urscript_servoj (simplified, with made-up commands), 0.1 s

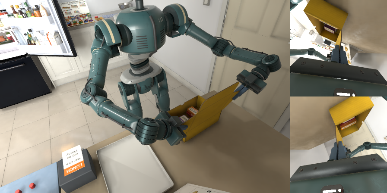R joints 58 35 -49 64 112 -84 -63, 549 -148 1022, -10 82 -57, -97 4 22, 2. L joints 55 31 -39 61 103 -92 -65, 550 156 1019, -12 -80 -58, 98 1 -22, 2. Torso joints 475. Base. Camera 836 -453 1513, -69 36 -63, 52 85 -8
right: servoj([1.0098, 0.6114, -0.8589, 1.1199, 1.9507, -1.4685, -1.1060])
right: rq_move(250)
left: servoj([0.9570, 0.5399, -0.6810, 1.0707, 1.8009, -1.5971, -1.1260])
left: rq_move(250)
set_torso([0.475])
set_base([0.000, 0.000, 0.0000])

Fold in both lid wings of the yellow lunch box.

right: servoj([0.9454, 0.7028, -0.8474, 1.3206, 1.9051, -1.3143, -0.9436])
right: rq_move(255)
left: servoj([0.8789, 0.6371, -0.6820, 1.2914, 1.7852, -1.4389, -0.9629])
left: rq_move(255)
